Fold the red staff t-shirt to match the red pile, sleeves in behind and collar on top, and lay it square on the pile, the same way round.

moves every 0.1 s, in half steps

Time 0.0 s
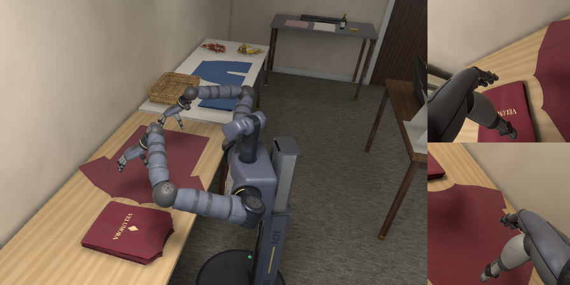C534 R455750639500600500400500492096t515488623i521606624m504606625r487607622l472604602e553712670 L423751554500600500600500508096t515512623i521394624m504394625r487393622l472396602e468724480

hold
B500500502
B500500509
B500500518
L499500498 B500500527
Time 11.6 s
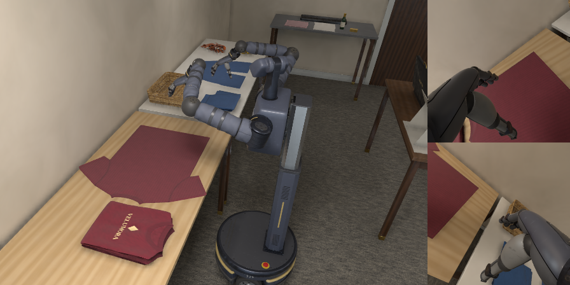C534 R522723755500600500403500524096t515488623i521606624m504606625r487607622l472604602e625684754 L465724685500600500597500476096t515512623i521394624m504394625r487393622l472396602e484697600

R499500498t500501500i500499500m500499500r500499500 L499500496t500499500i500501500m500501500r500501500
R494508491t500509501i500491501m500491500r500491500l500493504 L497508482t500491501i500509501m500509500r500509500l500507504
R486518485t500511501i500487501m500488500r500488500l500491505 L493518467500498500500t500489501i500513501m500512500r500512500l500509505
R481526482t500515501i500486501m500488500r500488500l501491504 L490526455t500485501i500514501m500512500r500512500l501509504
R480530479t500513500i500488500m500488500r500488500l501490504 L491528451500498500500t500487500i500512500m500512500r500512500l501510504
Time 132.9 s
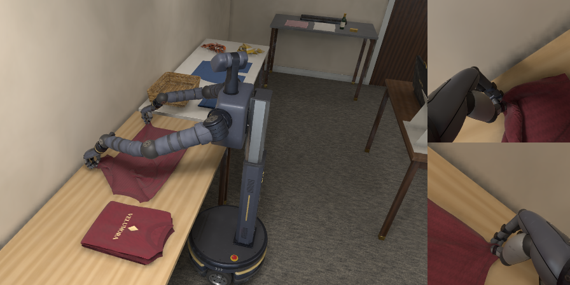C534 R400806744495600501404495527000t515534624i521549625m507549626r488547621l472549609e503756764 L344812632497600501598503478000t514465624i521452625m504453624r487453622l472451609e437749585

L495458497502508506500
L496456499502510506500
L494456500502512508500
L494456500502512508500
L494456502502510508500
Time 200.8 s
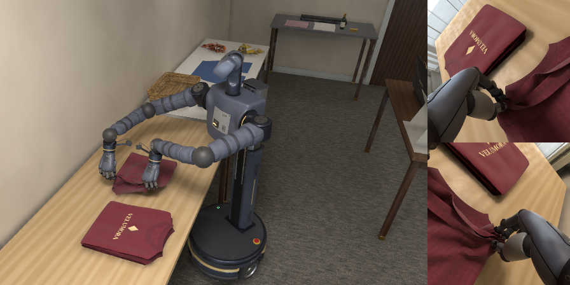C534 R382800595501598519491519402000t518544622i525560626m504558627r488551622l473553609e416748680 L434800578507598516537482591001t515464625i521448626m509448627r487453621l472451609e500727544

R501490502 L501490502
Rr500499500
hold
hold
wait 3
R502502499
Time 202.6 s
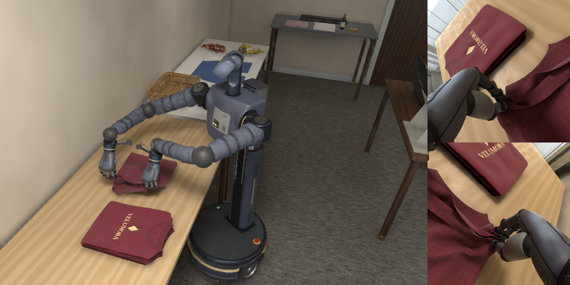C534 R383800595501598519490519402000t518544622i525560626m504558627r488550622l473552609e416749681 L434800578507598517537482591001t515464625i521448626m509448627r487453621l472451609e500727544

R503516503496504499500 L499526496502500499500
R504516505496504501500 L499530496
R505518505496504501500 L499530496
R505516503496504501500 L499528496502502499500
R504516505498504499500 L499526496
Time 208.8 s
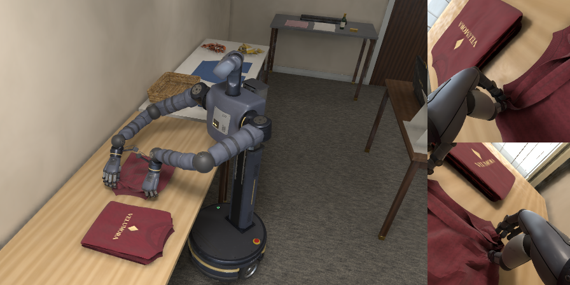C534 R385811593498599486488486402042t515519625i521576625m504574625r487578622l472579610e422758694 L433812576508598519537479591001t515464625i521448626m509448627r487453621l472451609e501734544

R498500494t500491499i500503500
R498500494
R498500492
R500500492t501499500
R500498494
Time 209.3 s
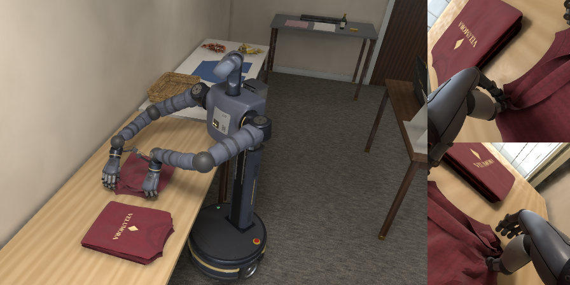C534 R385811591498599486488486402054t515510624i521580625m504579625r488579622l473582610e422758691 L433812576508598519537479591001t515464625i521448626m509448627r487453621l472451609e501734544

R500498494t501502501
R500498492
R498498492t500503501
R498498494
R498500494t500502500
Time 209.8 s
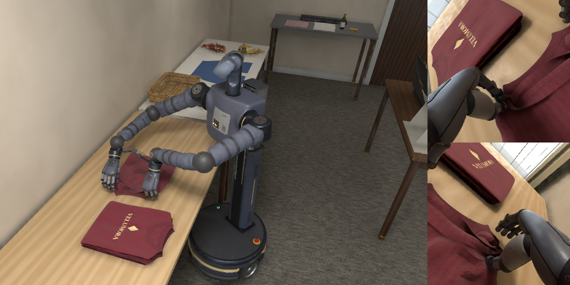C534 R384810589498599486488486402052t515513625i521580625m504579625r488579622l473582610e422758690 L433812576508598519537479590001t515464625i521448626m509448627r487453621l472451609e501734544

R500500494
R500498492
R500502492508500498500
R500508494518500497500
R500512494526500497500
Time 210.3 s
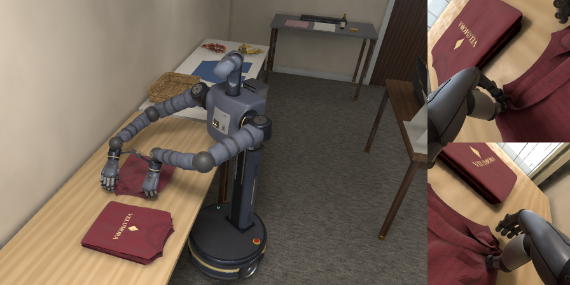C534 R384811587499600493488493401051t515514625i521580625m504579625r488579622l473582610e421758685 L433812576508598519537479591001t515464625i521448626m509448627r487453621l472451609e501734544

R500514494528500497500
R499510496522500498500t499501500
hold
hold
hold
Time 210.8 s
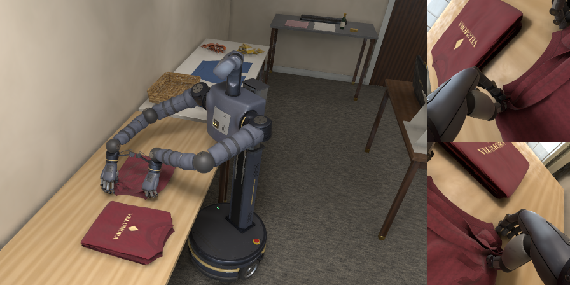C534 R384813587501600508488508401050t515514625i521580625m504579625r488580622l473582610e419756678 L433812576508598519537479591001t515464625i521448626m509448627r487453621l472451609e501734544

hold
hold
R500504500
R500506500t500500499
R500506500
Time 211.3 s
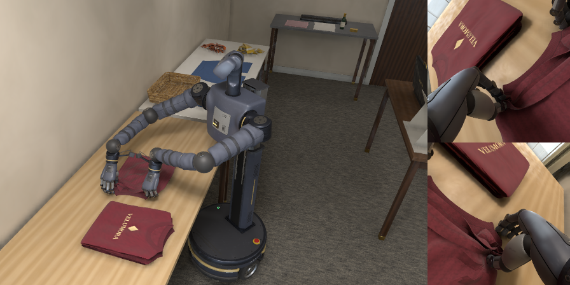C534 R384814587501600508488508401050t515514624i521580625m504579625r488580622l473582610e419756678 L433812576508598519537479590001t515464625i521448626m509448627r487453621l472451609e501734544

R500506500
R500506500
R500508500
Rt500501501
R501508502
R501510502t501502501
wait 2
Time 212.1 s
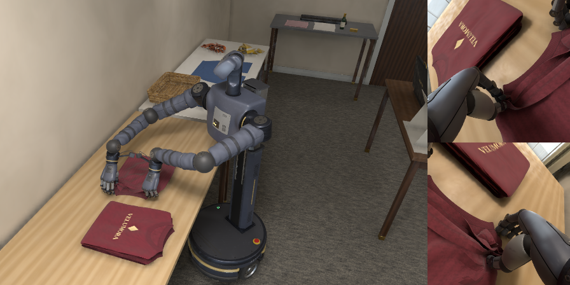C534 R384814587500600508488508401050t515514624i521579625m504579625r488580622l473582610e420756677 L433812576508598519537479591001t515464625i521448626m509448627r487453621l472451609e501734544

Rt501502500
hold
hold
hold
hold
hold
hold
Rt501503500
Ri500499500
hold
hold
hold
hold
hold
hold
Rt502503500
hold
hold
hold
Ri499500500
Rm500501499
hold
hold
Rm500500501
hold
Ri501500500
hold
hold
Rm500499500
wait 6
Rm500500499
hold
Rt501503501
hold
Rm500500501
Rt501505500i500498500m500499501r500497500l500499500
R501512502t500506499i500495500m500496500r500495500l500497500
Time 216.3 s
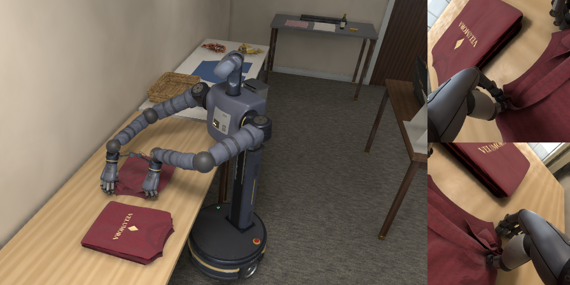C534 R384814587500600508488508401049t515515625i521579625m504579625r488579622l473582610e420756677 L433812576508598519537479591001t515464625i521448626m509448627r487453621l472451609e501734544

R499512504499502498500m500495500r500495500
R500510506501502498500t500501499i500495500m500495500r500495500l500497500
R500510506i500495500m500495500r500495500l500497500
R500510506502500499500i500495500m500495500r500495500l500497500
R501510510i500495500m500495500r500495500l500497500
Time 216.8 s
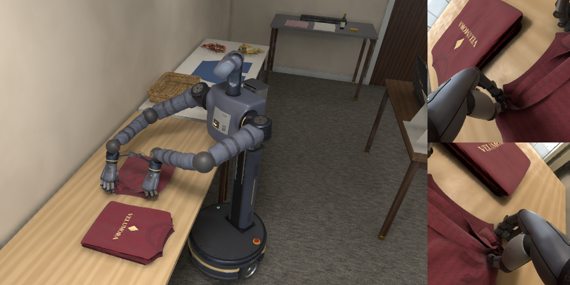C534 R384814588502599510488510401040t515517624i521572625m504571625r488571622l473577610e419756677 L433812576508598519537479591001t515464625i521448626m509448627r487453621l472451609e501734544

R501512510502500499500i500495500m500495500r500495500l500496500
R501512512504500499500i500495500m500495500r500495500
R501512512506500498500i500494500m500495500r500495500l500496500
R501514510506500498500i500494500m500495500r500495500l500496500
R501514510506500500500i500494500m500495500r500495500l500496500
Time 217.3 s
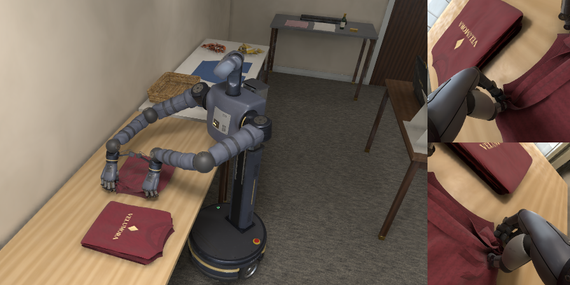C534 R384814589502599512488512402033t515517624i521566626m504564625r488563622l472571610e419755678 L433812576508598519537479591001t515464625i521448626m509448627r487453621l472451609e501734544

R501514512508500500500i500494500m500495500r500495500l500495500
R502514514510500499500i500494500m500495500r500494500l500495500
R501514512510500497500i500494500m500495500r500494500l500494500
R501514510512500497500i500494500m500495500r500494500l500494500
R501514510512500499500i500494500m500495500r500494500l500494500
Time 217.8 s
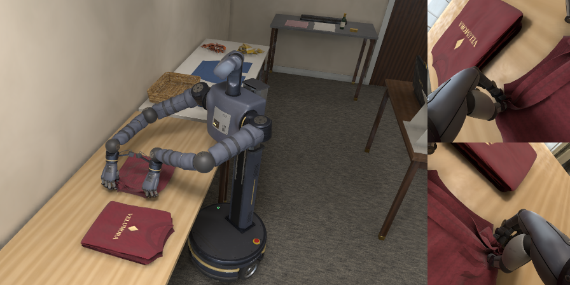C534 R385814591503598519487519403025t515516624i521557626m504556626r488554622l472563610e419754676 L433812576508598519537479591001t515464625i521448626m509448627r487453621l472451609e501734544

R501512510i500494500m500494500r500494500l500494500
R500512508i500494500m500494500r500494500l500494500
Ri500494499m500494500l500494500
Rt500509500m500498499l500491500
R501512504t501524496i499490496m500495497
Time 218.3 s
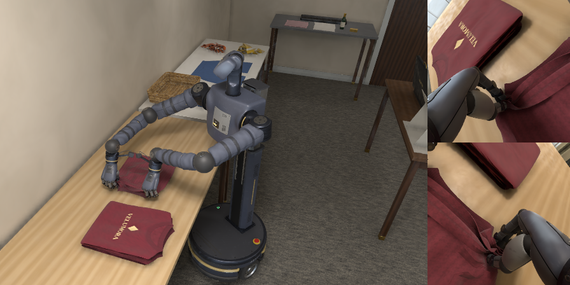C534 R385815592503598521487521403018t515516624i521549625m504549626r488547622l472553610e419754675 L433812576508598519537479590001t515464625i521448626m509448627r487453621l472451609e501734544

Rt503537490i498484492m501492495
R501510504t504540486i497481490m501489494l501499499
Rm501490495
Rt504535487m500489495
R502512499502498499500 L499502498
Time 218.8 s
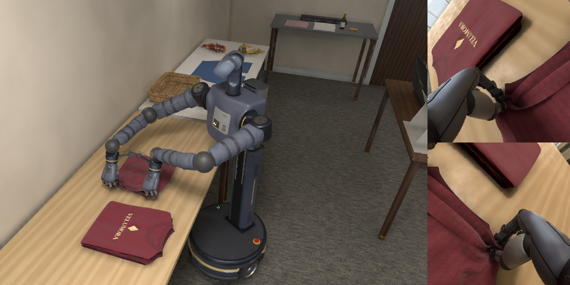C534 R385815592503598522487522403005t515527623i521546624m505548625r488547622l473549609e419754675 L433812576508598519537479590001t515464625i521448626m509448627r487453621l472451609e501734545

Rt504535486
Rt504535486
L498502501
R501508502 L498498501
R503498503498500499500 L499488502
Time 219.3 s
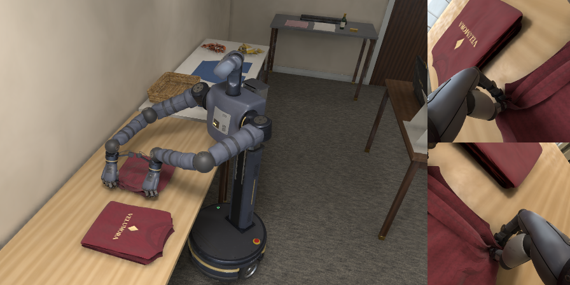C534 R385815592503597523488523403004t515528623i521546624m505548626r488547622l472549609e419754675 L433812576508598519537479590001t515464625i521448626m509448627r487453621l472451609e501734544

R503486503496500499500t504535486 L501478504498500501500
R504476505496500501500 L502470506e496476499
R505466509496500501500 L503462510499500502500
R505458509494500502500 L503458512497498503500
R505454509494500502500 L505458511
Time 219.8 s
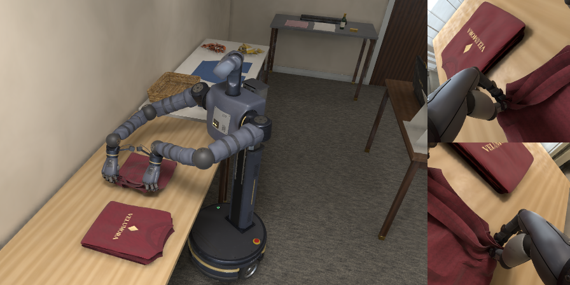C534 R386806594502598518488518402004t515528624i521547624m505548626r488547622l472549609e418752680 L434802578506598517537482591001t515464625i521448626m509448627r487453621l472451609e501729544

R503454510494500500500 L503456512498500501500
R503452510 L503454512496500501500
R505452511496500501500 L504452515496500501500
R506452513496500501500 L504452515496500501500e493468506
R504454514496500499500 L505456517496500501500
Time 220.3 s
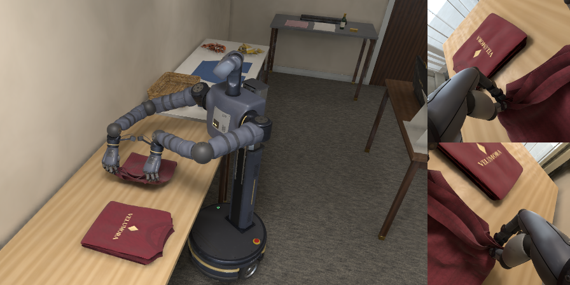C534 R387793597502599514488514402004t515529624i521547624m505548626r488547622l472549609e416748687 L435789582505599513537486592001t515464625i521448626m509448627r487453621l472451609e499722544

R503456512496500499500 L504458515496500501500
R503460512496500501500 L504460514496500501500
R503464512496500501500 L506464513496500501500
R505468509 L503470512
R502476508498500499500 L503476510498500501500e499496502
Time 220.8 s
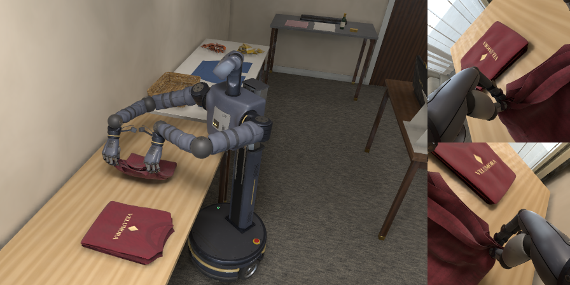C534 R387783600501599510487510401004t515529624i521547624m505548626r488547622l472549609e416744692 L435779585504599510537489592001t515463625i521448626m509448627r487453621l472451609e498716546

R501488504 L502488506
R501496502
hold
hold
hold
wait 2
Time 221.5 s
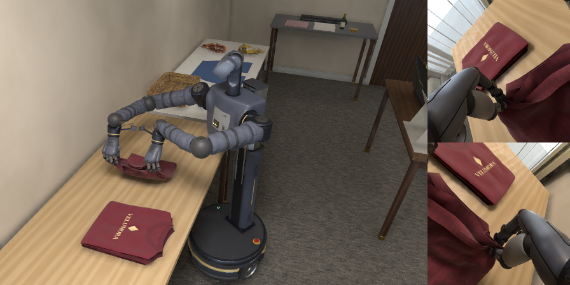C534 R387782600502600510488510401004t515529624i521547624m505548626r488547622l472549609e416744693 L436779586504599510537489592001t515463625i521448626m509448627r487453621l472451609e498716546

L502500499501500502500
hold
R502500499
L500498500
hold
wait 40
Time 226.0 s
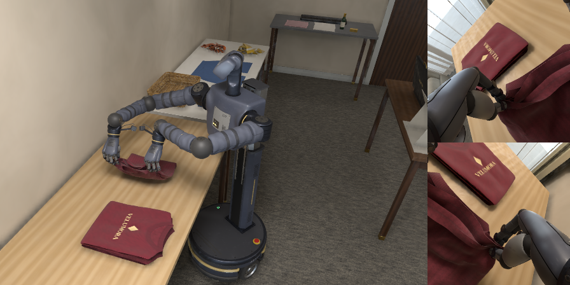C534 R388782600502600510488510401004t515529624i521547624m505548626r488547622l472549609e416744693 L436778586504599510537489592001t515463624i521448626m509447627r487453621l472451609e498716546

R501488504 L501490504498502501500
R502478506498502501500 L502480508e500502500
R502472508 L504472507496502501500e499498502
R504470507498502501500 L504472507496502501500
R504468507496502501500 L504468507496502501500
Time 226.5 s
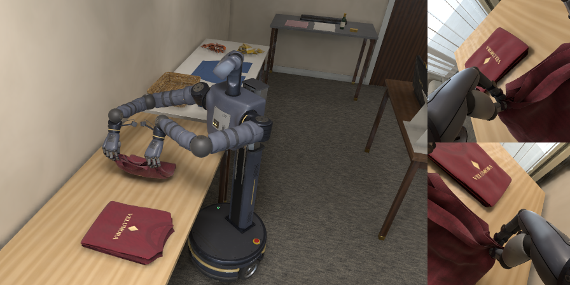C534 R388776602501600508486508401004t515529624i521547624m505548626r488547622l472549609e416742694 L436772588503600507539492592001t515463624i521448626m509447627r487453621l472451609e498715547

R504464507496502501500e498482515 L504466505496502501500
R506462507496502501500 L504464505497502503500
R506460507496502501500t504534486 L504464505497504503500
R506460507496502501500 L505462503
R506458507496502501500 L505460503496502501500
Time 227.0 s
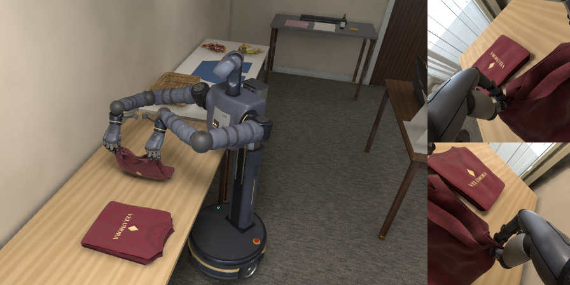C534 R389765604500600504484504401004t515529624i521547625m505548626r488547622l472549609e415738698 L437762589501600504541496591000t515463624i521448626m509447627r487453621l472451609e498710547

R507456504496502501500 L505458503494504502500
R507456504496504501500 L506456500496504501500e507456502
R507454502496504501500 L506454500497504503500e509452502
R508452500496504499500 L506454498495504504500e511450503
R510450499494506500500 L509452495495506504500e516442504
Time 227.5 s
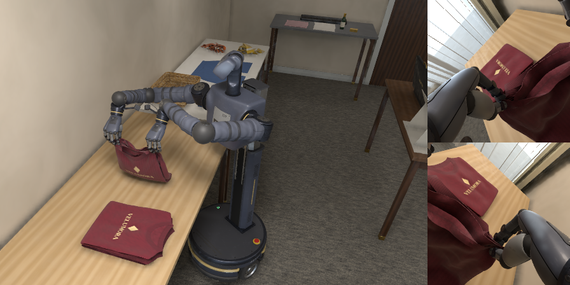C534 R391752604500600499480499402004t515529624i521547625m505548626r488547622l472549609e415734699 L438750589499600499545501589000t515463624i521448626m509447627r487453621l472451609e500699548

R512448499494508502500 L511448493495508504500e523436500
R515446496495508504500 L511446489495508504500m496514492e529438498
R519444495492508502500 L514446484495508504500e529452492
R521446494492508502500 L515446479495508504500e529466486
R523448494494508502500 L517446477495510504500e531470483
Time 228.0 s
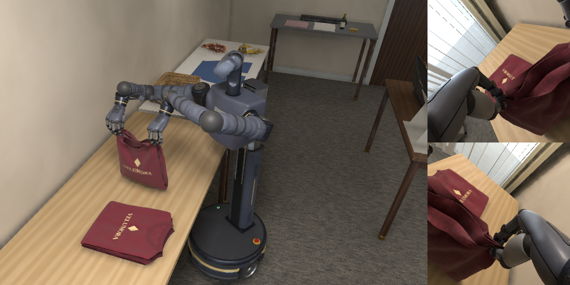C534 R396738603497600493472492404004t515529623i521547625m505549626r488547622l472549609e414730699 L442735584495600494552508585000t515463624i521448626m509447627r487453621l472451609e507684546

R525450491494508502500 L518450476492510502500e538462486
R525454491494510502500 L518454474493508504500e543454490
R525460493492510502500 L518462474495508504500e541464485
R527466493492510502500 L518466474495510504500
R527472491494512502500 L517472471495512504500
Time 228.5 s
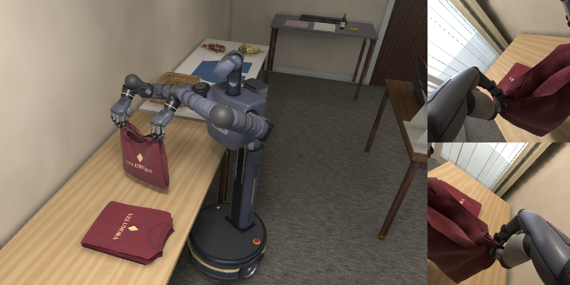C534 R403727601494599487464486408004t514529623i521547625m505549626r488547622l472549609e413726697 L447724577491599489559515579000t515463624i521447626m509447627r487453621l472451609e518675542

R528476488496514501500 L516474469497514503500
R529476484497514503500 L518476466497516503500
R532478481497514503500 L519478464497516503500
R532480481497514503500 L519480464497514503500
R532480481497514503500 L519482462497514505500
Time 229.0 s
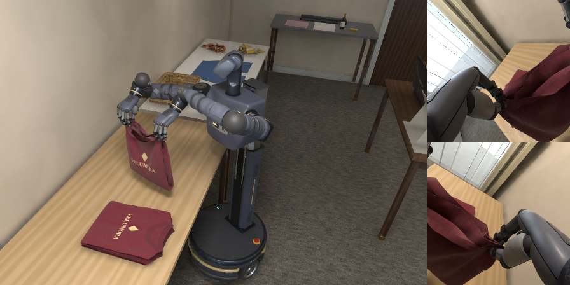C534 R411721596490598484452481414004t514530623i521547625m505549627r488547622l472549609e412723691 L451718567486598487569519570000t515462624i521447626m509447627r487453621l472451609e530675533

R532482479496514501500 L516482460497514505500t504465482
R533486477496512501500 L518484460497512503500
R533486477497512503500 L518488460499512502500
R531488477497512503500 L516490460499512502500
R531490477498512501500 L516492460497512503500
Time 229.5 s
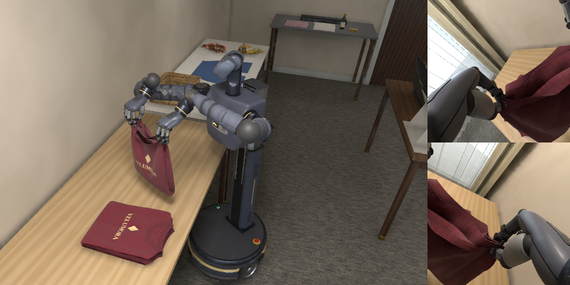C534 R420717589486597482442477422003t514530623i521547625m505549627r488547622l472549609e411719680 L456714556481597487576523560000t516462624i521447626m509447627r487453621l472451609e543680524

R529494478498510501500 L515492463497510503500
R527494478497510503500 L513494465499510502500
R526496481497510503500 L512496468499510502500
R524498483498508501500 L512498470499508502500
R521498486498506501500 L512498474499506502500
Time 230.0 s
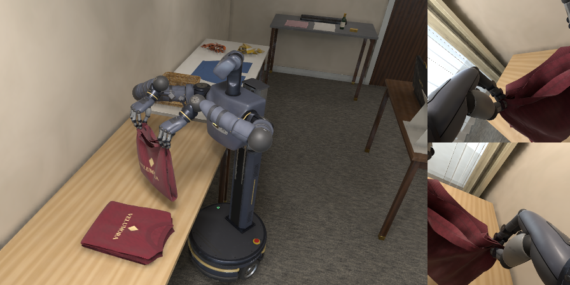C534 R426716584483597481436475427003t513530623i521547625m505549627r488547622l472549609e411716670 L459713547478597487581525553000t516462624i521447626m509447627r487453621l472451609e554685519

R512498491 L506498484498504501500
R505498496500502500500
hold
R499500502
hold
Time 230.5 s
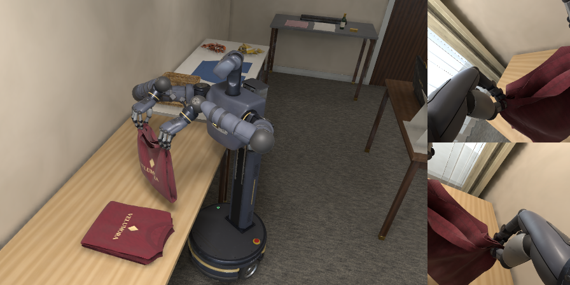C534 R427716583482597481435474429003t513530623i521547625m505549627r488547622l472549609e412715668 L459713545478597486581526552000t516462624i521447626m509447627r487453621l472451609e556686518

hold
hold
hold
hold
hold
hold
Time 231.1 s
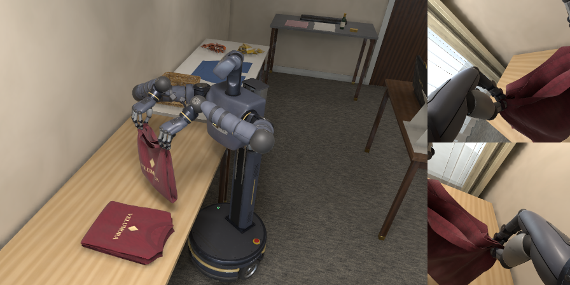C534 R427716583482597481435474429003t513530623i521547625m505549627r488547622l472549609e412715668 L460713545478597486581526552000t516462624i521447626m509447627r487453621l472451609e556686518

hold
hold
hold
hold
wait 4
B497500500
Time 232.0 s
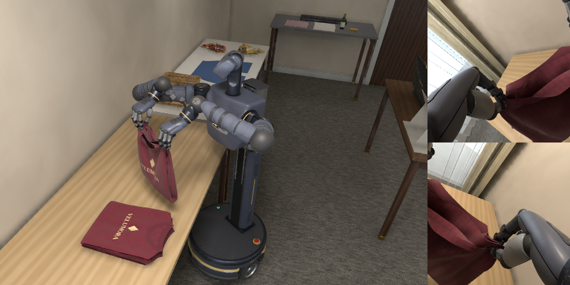C534 R428716583482597481435474429003t513530623i521547625m505549627r488547622l472549609e412715668 L460713545478597486581526552000t516462624i521447626m509447627r487453621l472451609e556686518

B487500500
R503498503 B472500501
B459500501
B449500500
B444500500
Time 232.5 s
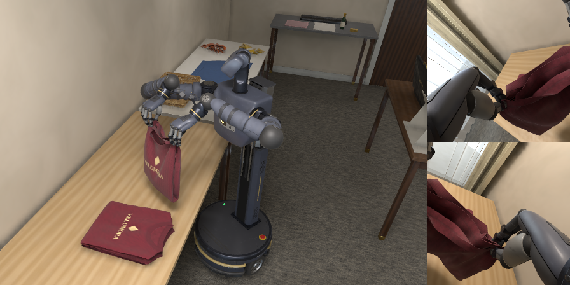C534 R440716594483597482435475429003t513530623i521547625m505549627r488547622l472549609e425715679 L472714555478597487581526552000t516462624i521447626m509447627r487453621l472451609e569686529

B445500500
B450500501
B459500501
B472500500
B488500500
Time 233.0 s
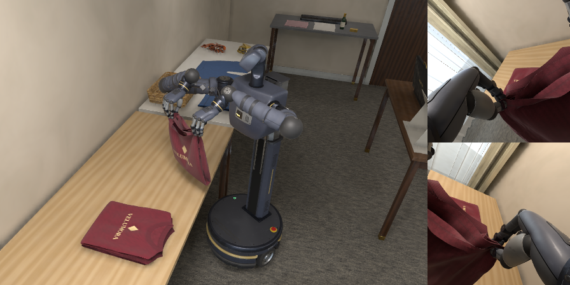C534 R461715610482597481435474429003t513530623i521547625m505549627r488547622l472549609e444715694 L493713572478596486581526552000t516462624i521447626m509447627r487453621l472451609e589686545

B498500504
B502500513
B502500524
R506498498 L506498498 B501500535
L511496501 B501500544
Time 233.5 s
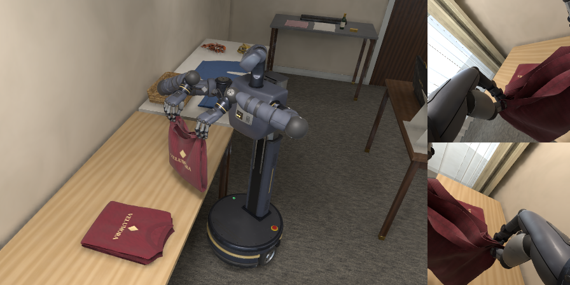C534 R464716602484597480440475424003t513530623i521547625m505549627r488547622l472549609e443715686 L498713566479597485578526557000t516462624i521447626m509447627r487453621l472451609e597686546

B502500553
B503500560
L499502496 B503500566
R501500498 B503500571
Re499496502 B503500575
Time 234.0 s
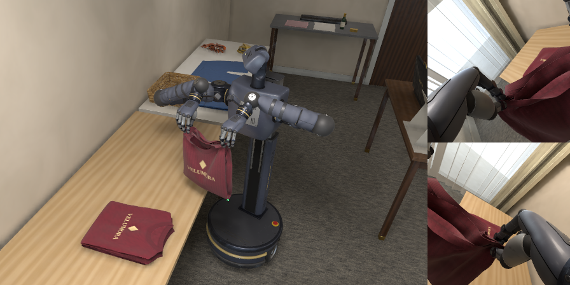C534 R484716577489597477459475412003t514530623i521547625m505549627r488547622l472549609e443715653 L526713550483597480562526574000t515462624i521447626m509447627r487453621l472451609e627687554

B503500577
B503500577
B503500576
B503500574
B503500570
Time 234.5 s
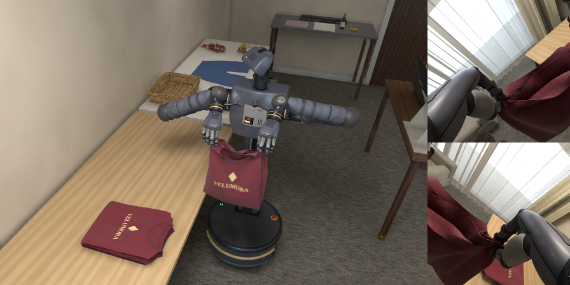C534 R516716553496597475487474404003t515530623i521548625m505549627r488547622l472549609e454715614 L564713540490597476538526589000t515462624i521447626m509447627r487453621l472451609e659687573

B502500565
B502500558
L499498502 B502500550
B502500541
Rt504533486 B502500531
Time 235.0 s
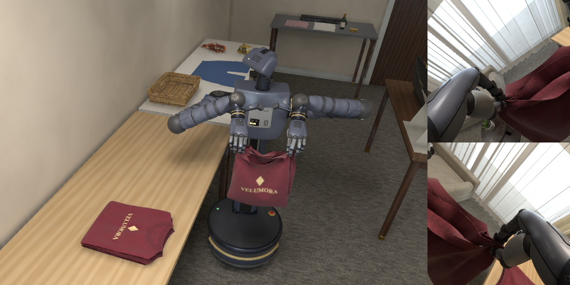C534 R542716543501597474507474404003t515530623i521548625m505549627r488547622l472549609e469715589 L592713540495597474518526595000t515462624i521447626m509447627r487453621l472451609e678687592

R496498501 L496500501 B501500521
B500500510
L496498501 B504500504
R496500501 B513500504
R497502497 B526500509
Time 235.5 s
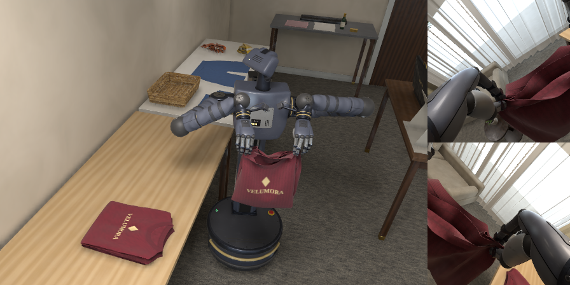C534 R547715540503597474512474404003t515530623i521548625m505549627r488547622l472549609e473715582 L597712540496596474514527595000t515462624i521447626m509447627r487453621l472451609e681687594

B538501514
B548501518
B555501519
B559501521
B561502522
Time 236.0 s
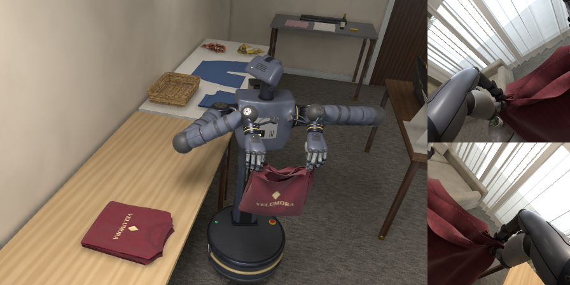C534 R557716510504597475518474405003t515530623i521548625m505549627r488547622l472549609e479715548 L607713513498597474507526596000t514462624i521447626m509447627r487453621l472451609e686687575

B561501522
B558501519
B552501518
L499498504 B543501516
B532501511
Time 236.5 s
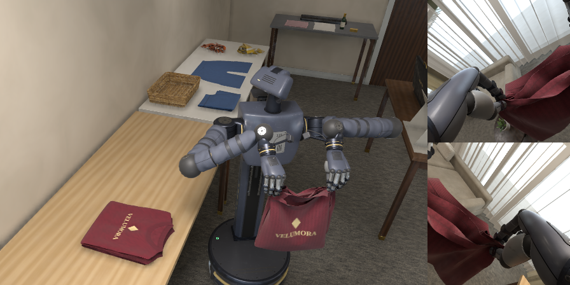C534 R570716478506597476525475407003t515530623i521548625m505549627r488547622l472549609e490715511 L620714485500597474500526597000t514462624i521447626m509447627r487453621l472451609e694687553

B520500506
B509500502
B506500500
B513500500
B525500500
